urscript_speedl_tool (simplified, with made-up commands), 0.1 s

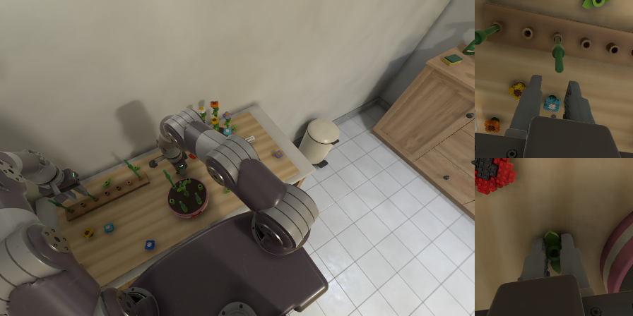R -256 857 459, 0 100 0, 64 0 -77, 18. L -578 730 292, 0 100 0, 86 0 51, 28. Base. Camera 885, 0 85 52, 100 0 0

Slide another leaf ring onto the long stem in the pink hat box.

right: speedl(in_tool([-0.003, 0.000, -0.164, 0.00, 0.01, -0.26]), a=5)
right: rq_move(255)
left: speedl(in_tool([0.000, 0.000, 0.000, 0.00, 0.00, 0.00]), a=5)
left: rq_move(180)
set_base([0.000, 0.000, 0.00])
